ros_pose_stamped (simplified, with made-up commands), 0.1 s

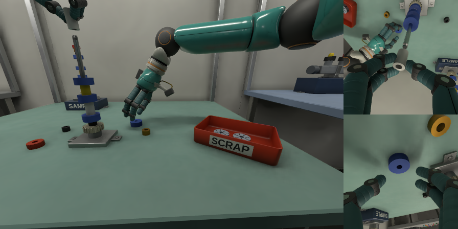R 596 -43 45, 16 44 -88, -85 52 10, 48, tips 0 -33 145, 12 32 147, -12 32 146. L 527 66 284, 34 -36 -87, 44 88 -19, 9, tips 0 14 145, 12 -14 146, -12 -9 145. Base. Head -19 18. Camera 183 -30 164, 90 -31 -30, -32 -95 0
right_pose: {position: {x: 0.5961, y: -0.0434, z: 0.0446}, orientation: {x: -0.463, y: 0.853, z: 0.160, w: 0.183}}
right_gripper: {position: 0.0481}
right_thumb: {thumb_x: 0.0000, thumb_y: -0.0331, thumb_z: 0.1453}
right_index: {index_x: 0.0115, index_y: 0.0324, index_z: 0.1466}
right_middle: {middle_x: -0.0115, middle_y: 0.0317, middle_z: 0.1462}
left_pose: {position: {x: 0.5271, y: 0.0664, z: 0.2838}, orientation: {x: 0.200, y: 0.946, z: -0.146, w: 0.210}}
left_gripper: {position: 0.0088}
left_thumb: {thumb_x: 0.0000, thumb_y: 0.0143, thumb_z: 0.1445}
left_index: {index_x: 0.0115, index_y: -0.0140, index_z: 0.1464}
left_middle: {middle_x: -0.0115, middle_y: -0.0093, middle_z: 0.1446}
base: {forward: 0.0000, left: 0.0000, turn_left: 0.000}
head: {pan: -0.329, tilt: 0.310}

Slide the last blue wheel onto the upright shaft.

right_pose: {position: {x: 0.5949, y: -0.0431, z: 0.0339}, orientation: {x: -0.463, y: 0.853, z: 0.160, w: 0.182}}
right_gripper: {position: 0.0486}
right_thumb: {thumb_x: 0.0000, thumb_y: -0.0330, thumb_z: 0.1453}
right_index: {index_x: 0.0115, index_y: 0.0330, index_z: 0.1463}
right_middle: {middle_x: -0.0115, middle_y: 0.0318, middle_z: 0.1462}
left_pose: {position: {x: 0.5279, y: 0.0670, z: 0.2766}, orientation: {x: 0.195, y: 0.951, z: -0.155, w: 0.185}}
left_gripper: {position: 0.0000}
left_thumb: {thumb_x: 0.0000, thumb_y: 0.0083, thumb_z: 0.1424}
left_index: {index_x: 0.0115, index_y: -0.0056, index_z: 0.1435}
left_middle: {middle_x: -0.0115, middle_y: -0.0085, middle_z: 0.1444}
base: {forward: 0.0001, left: 0.0000, turn_left: 0.000}
head: {pan: -0.326, tilt: 0.309}
